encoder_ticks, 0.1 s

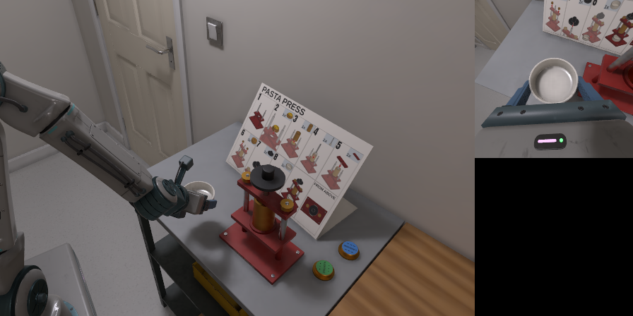R joints -61 19 -66 142 108 42 51, 491 98 982, 58 41 -70, 57 -82 -1, 90. Torso joints 506. Camera 240 -465 1641, 43 63 -65, 84 -55 2
1352,2268,1296,3658,3275,2526,2634,90,506

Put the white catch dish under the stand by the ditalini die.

1371,2216,1236,3678,3233,2497,2641,76,506
